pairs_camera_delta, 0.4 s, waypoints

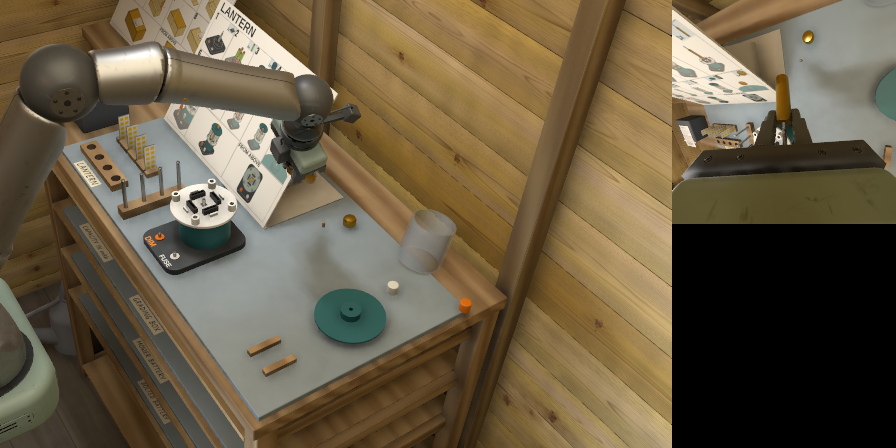R -75 -95 1459, -15 41 90, 47 83 -30, 21. Camera 1100, 8 -75 -66

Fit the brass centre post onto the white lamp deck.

position x=-25 y=+8 z=-13 rotation rx=+2.5 ry=-8.6 rz=-28.6 grip=-10
